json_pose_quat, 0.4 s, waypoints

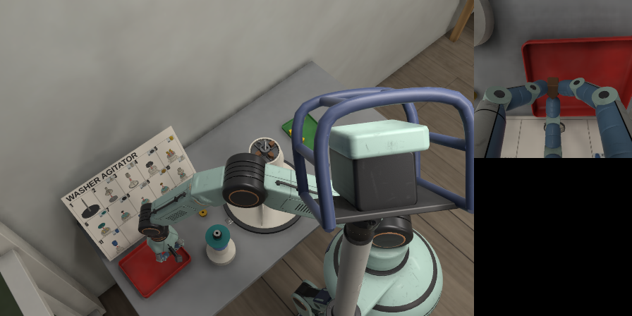R 434 414 84, 0 0 -100, 55 83 0, 12, tips 0 -15 145, 12 7 145, -12 7 145. Base. Camera -125 540 1463, 41 -33 -85, -69 -73 -5
{"arm": {"position": [0.434, 0.414, 0.084], "rotation": [0.002, 0.290, 0.957, 0.001], "gripper": 0.012, "thumb": [0.000, -0.015, 0.145], "index": [0.012, 0.007, 0.145], "middle": [-0.012, 0.007, 0.145]}, "base": [0.000, 0.000, 0.000]}

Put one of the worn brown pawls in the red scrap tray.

{"arm": {"position": [0.434, 0.414, 0.077], "rotation": [0.003, 0.290, 0.957, 0.004], "gripper": 0.000, "thumb": [0.000, -0.006, 0.141], "index": [0.002, -0.001, 0.139], "middle": [-0.001, 0.001, 0.139]}}
